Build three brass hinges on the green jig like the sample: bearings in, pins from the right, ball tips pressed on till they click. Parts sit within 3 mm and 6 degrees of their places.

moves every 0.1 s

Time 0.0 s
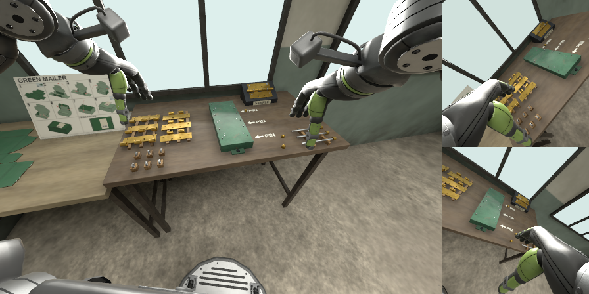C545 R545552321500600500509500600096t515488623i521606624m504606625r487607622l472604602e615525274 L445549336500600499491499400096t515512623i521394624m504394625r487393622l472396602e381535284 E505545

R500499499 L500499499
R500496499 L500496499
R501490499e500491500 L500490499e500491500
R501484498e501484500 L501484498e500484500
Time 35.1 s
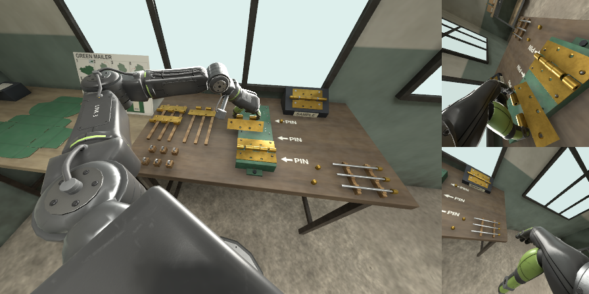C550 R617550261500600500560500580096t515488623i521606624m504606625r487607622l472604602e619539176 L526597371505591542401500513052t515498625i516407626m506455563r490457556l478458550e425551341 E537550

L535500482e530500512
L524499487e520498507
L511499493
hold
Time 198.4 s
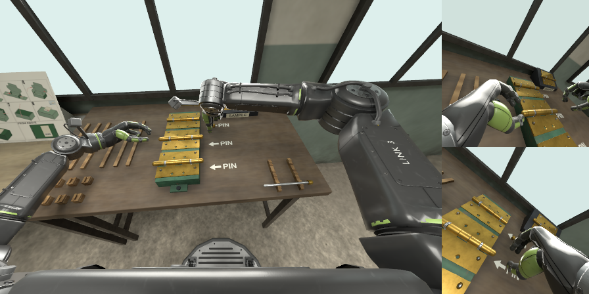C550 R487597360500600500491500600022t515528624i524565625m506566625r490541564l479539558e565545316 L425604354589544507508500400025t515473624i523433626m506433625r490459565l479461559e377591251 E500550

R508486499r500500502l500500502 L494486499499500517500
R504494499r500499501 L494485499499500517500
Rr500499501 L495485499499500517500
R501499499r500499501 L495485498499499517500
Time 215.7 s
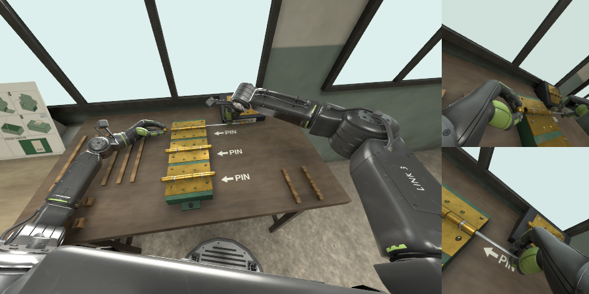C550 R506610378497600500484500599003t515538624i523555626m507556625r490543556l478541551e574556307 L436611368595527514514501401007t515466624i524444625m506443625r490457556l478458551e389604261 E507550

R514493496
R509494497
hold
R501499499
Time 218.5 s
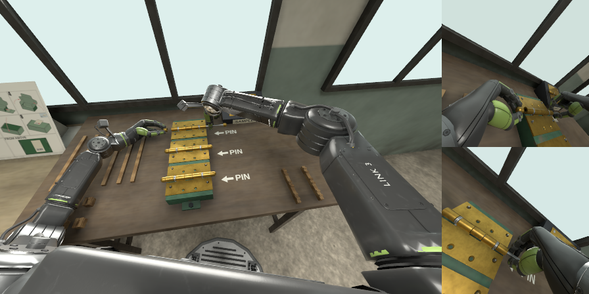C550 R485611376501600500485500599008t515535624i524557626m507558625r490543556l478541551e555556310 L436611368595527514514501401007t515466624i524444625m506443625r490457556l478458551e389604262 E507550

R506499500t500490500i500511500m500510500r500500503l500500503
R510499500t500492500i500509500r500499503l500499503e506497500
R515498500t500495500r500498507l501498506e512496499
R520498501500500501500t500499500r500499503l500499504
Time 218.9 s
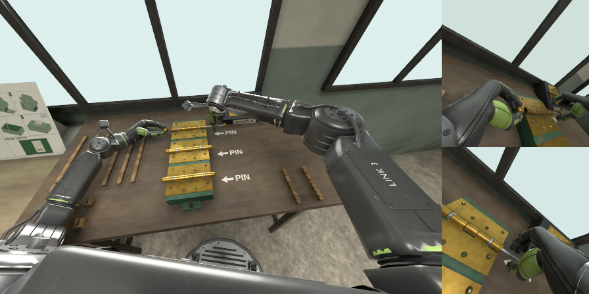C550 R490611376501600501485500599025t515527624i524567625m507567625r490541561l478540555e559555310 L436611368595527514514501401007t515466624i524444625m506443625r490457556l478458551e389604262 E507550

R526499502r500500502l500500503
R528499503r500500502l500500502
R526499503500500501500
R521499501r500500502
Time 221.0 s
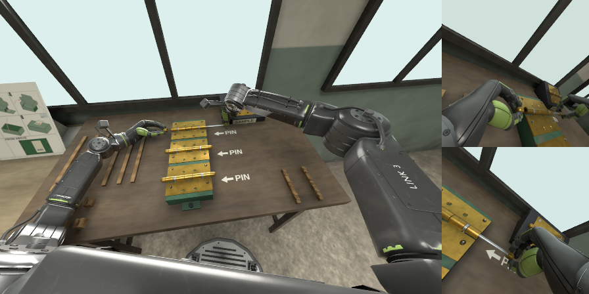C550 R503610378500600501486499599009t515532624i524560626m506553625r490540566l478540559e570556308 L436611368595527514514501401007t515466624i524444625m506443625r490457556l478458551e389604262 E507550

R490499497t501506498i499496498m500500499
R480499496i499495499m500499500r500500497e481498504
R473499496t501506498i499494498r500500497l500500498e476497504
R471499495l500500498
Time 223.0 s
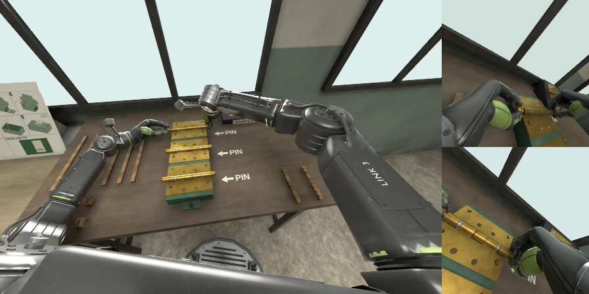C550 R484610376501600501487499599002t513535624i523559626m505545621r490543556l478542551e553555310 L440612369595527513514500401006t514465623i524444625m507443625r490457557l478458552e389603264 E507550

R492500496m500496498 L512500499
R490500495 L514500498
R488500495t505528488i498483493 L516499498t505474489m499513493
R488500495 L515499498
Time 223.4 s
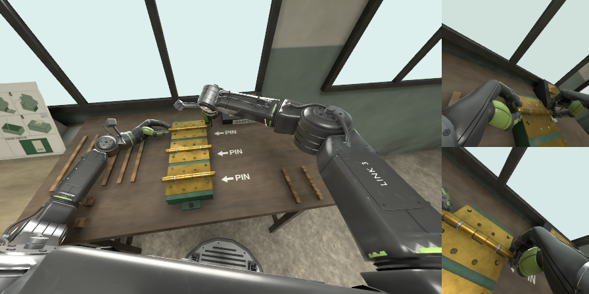C550 R483610376502600501488499599002t513535624i523559626m506544621r490543556l478542551e553555310 L441612369595528514515500401006t513466624i524445625m506444624r490457556l478458551e389603264 E507550

R487500494 L514499498
hold
hold
R491500495t505525490i497485494m500498498 L508499498t505475491i498511496m499511496
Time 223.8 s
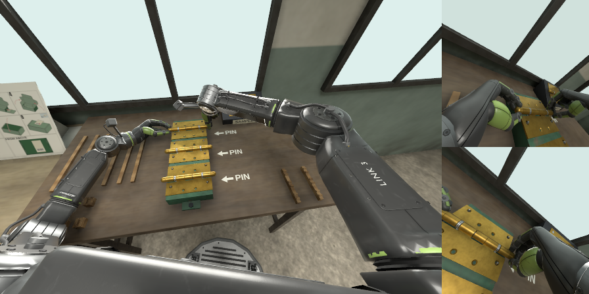C550 R483610376502600501488499599001t513535624i524559626m506544621r490543556l478542551e552555310 L441612369595528514515500401006t513466624i524446625m506444624r490457556l478458551e389603264 E507550

R495500496t504523491i497486495m500499499 L503499498t505477492i498510497m499510497
R498500498t504521492i498486495m500500499 L499499498t504479493i498509497
R501500499t503516495i499490497 L495499498t503485495i498507497m500507497
R504500500t501505499i499496499m500499500 L493499498t501495499i499503499m500502499
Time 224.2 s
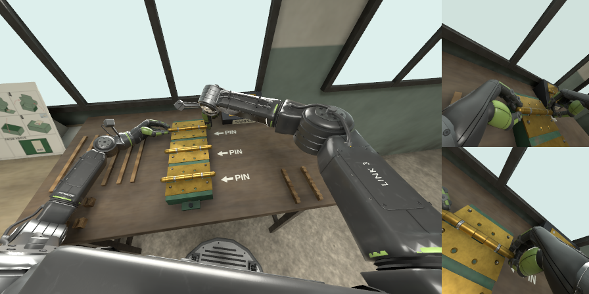C550 R483610375501600501487499599002t514535624i525560626m506545621r490543556l478542551e553555310 L440612369595527513513500401004t514464624i525445625m506444625r490457556l478458551e389603263 E507550

R505500500t500499500i499501500m500501500 L493499499t499503500i500499499m500499499
Rt499497500i499503500m500503501 Lt499507501i500497500m500497499
R503500500t499495499i500504499m500505500 Lt499509500i500493500m500493500
Rt500491500i500507499m501515503r500500503l501498503 Lt501508501i500489501m500491501r500503503l500501501
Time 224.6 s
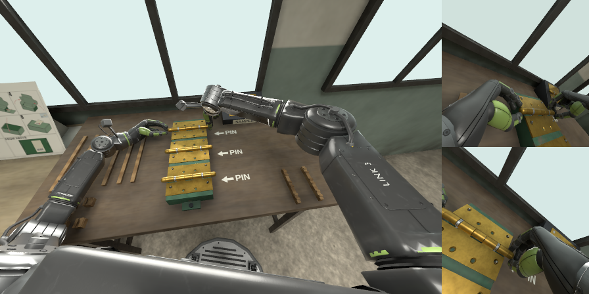C550 R484610375500600501486499599008t514532624i524563626m506548621r490543556l478542551e555556310 L438612369595527513514500401012t513469624i524442625m506441625r490457556l478458551e389603263 E507550

Rt501495500i500504499m501515503r500499504l500499503 Lr500502506l500502505
Rt501498501i500501500m500513503r500498507l501498505 Lr500501505l500501504
Rt501501500r500499504l500499503 Lt501500500m500498500r500500503l501501506
R504494500r500501503 L495495498r500500502
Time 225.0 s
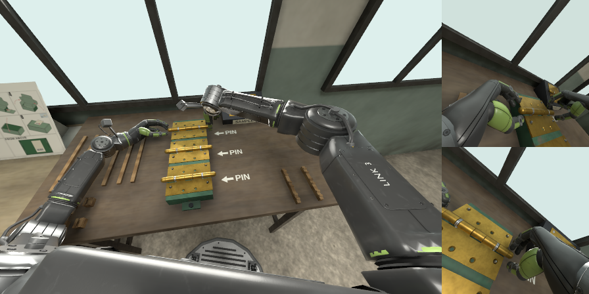C550 R485610375500600501486499599023t514527624i524566626m506564625r490541562l479540556e555556310 L438612369595527513513500401024t514474624i524434626m506434625r490459561l478460556e389603263 E507550

R509486500r500500502l500500502 L486489497500500501500i499499500r500500502l501501504
R515477500t500489500i500511499m500512500r500500502 L482484496500500505500t501511500i499489500m500489500r500500502l500500502
R519470500t500481501i500519500m500520501 L485481496499500511500t500518500i500482500m500482500r500500502
R518470501499500500500t500483500r500500502l500500501e513483499 L489482496498500515500t500516500r500500502e487483500
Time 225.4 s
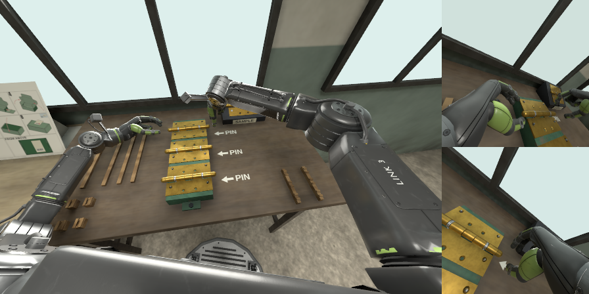C550 R490602376501600501486499599041t515519625i524575625m506575625r490541564l478540558e560551309 L431607368593535513514500401043t515482625i524424626m506424625r490460564l478461559e383597262 E507550

R513475500i500509500m500509500r500499501 L493484498498500517500m500492500r500500502e479465503
R508484499r500499501l501500501 L496485499498500517500
L495485498498500517500
R501498499500500501500 L496487497498500517500
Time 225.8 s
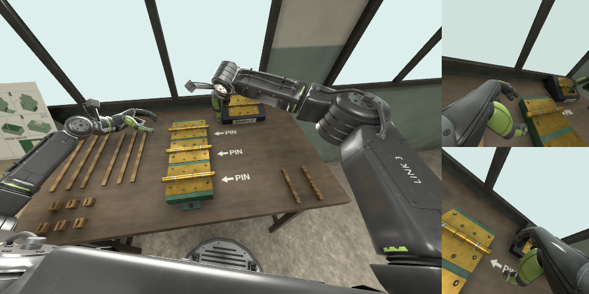C550 R494595377501600500486500599060t515509624i524584625m506584625r490540566l479540559e563547309 L428602367581557511514500401060t515491624i524416626m506416625r490460566l478461559e375582263 E507550

L496486497498500517500
L497485498498500517500
L497486498498500517500
L497488498498500514500
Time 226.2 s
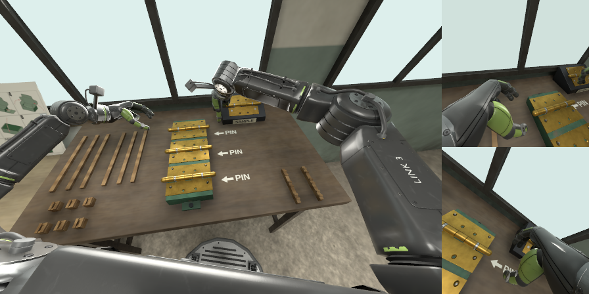C550 R494595377500600500486500599060t515509624i524584625m506584625r490540566l479540559e563547309 L425597367564576509514500401060t515491624i524416626m506416625r490460566l478461559e373573266 E507550

L498491498499500511500
L499494498500500507500
hold
hold
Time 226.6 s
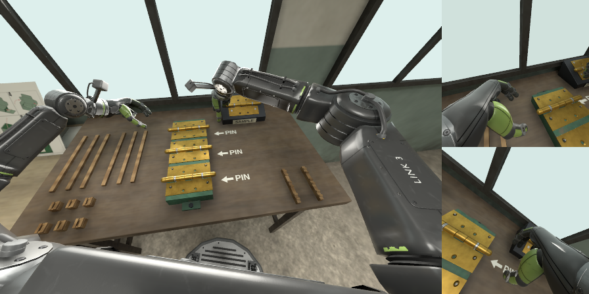C550 R494595377500600500486500599060t515509624i524584625m506584625r490540566l479540559e563547309 L424595366556583508514501401060t515491624i524416626m506416625r490460566l478461559e373571268 E507550

L501499499
hold
hold
hold
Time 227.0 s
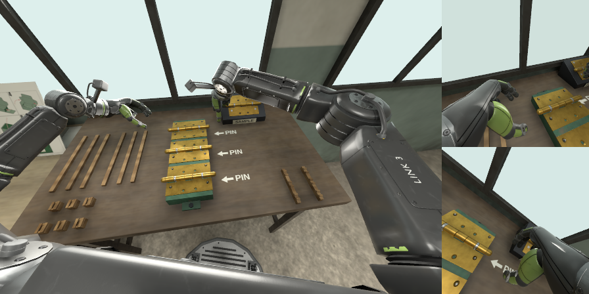C550 R494595377500600500486500599060t515509624i524584625m506584625r490540566l479540559e563547309 L424595366556583508514501401060t515491624i524416626m506416625r490460566l478461559e373572268 E507550

hold
hold
hold
hold
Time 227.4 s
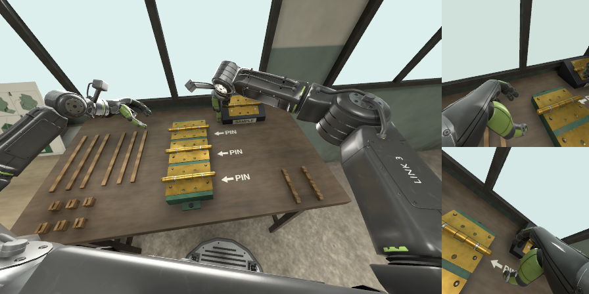C550 R494595377500600500486500599060t515509624i524584625m506584625r490540566l479540559e563547309 L424595366556583508514501401060t515491624i524416626m506416625r490460566l478461559e373572268 E507550

done
